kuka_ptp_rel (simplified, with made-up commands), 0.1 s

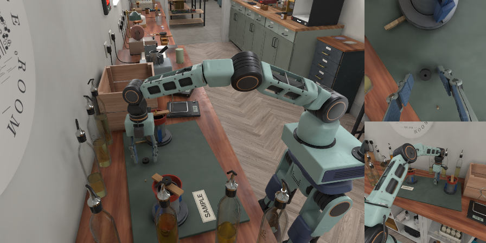R joints -9 58 -30 54 27 73 -101, 684 -52 40, 0 1 -100, -99 10 0, 59. Torso joints 444. Base. Camera 629 699 691, -10 -83 -56, -99 15 -3

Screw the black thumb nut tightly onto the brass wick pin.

PTP_REL {A1 0.00, A2 0.07, A3 0.02, A4 -0.05, A5 0.00, A6 -0.01, A7 0.03}
GRIP(52.5)
